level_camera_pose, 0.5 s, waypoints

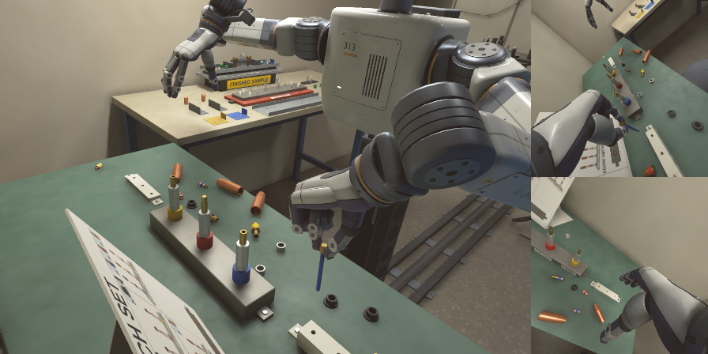R -154 240 859, 0 100 0, -75 0 -66, 96, tips 15 -12 123, 21 106 124, 4 106 125, -13 107 122, -28 104 102. L 99 301 374, -1 100 -1, 66 0 -75, 0, tips 15 -36 124, 16 -57 126, 7 -45 63, -10 -43 56, -22 -42 51. Base. Camera 502, 3 48 88, 100 -7 0
R462560465500600500425500434096t500500500i500500500m500500500r500500500l500500500 L525575343499600499566500425000t500500500i500500500m500500500r500500500l500500500 B500500500

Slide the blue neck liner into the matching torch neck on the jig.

R461560465 L497566368499600499566500425000t501489496i501510497
